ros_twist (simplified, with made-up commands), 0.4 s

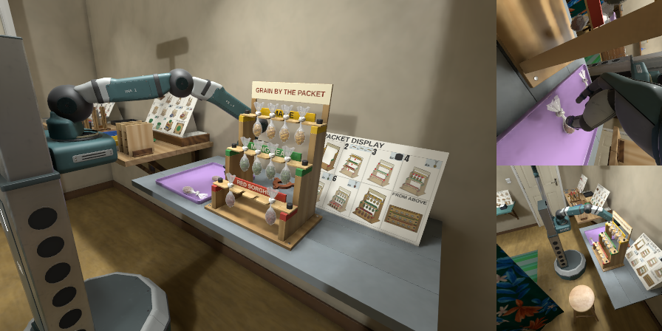R 522 -259 76, 5 45 -89, -100 -5 -8, 20, tips 15 22 124, 16 71 125, 6 43 74. Base. Camera -235 -900 446, 77 55 -33, 59 -80 4

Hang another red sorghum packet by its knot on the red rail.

twist: {linear: {x: -0.005, y: 0.000, z: -0.003}, angular: {x: -0.01, y: 0.04, z: -0.04}}
gripper: {position: 0.019}
thumb: {thumb_x: 0.000, thumb_y: 0.000, thumb_z: 0.000}
index: {index_x: 0.000, index_y: 0.000, index_z: 0.000}
middle: {middle_x: 0.000, middle_y: 0.000, middle_z: 0.000}
cmd_vel: {linear: {x: 0.000, y: 0.000}, angular: {z: 0.000}}
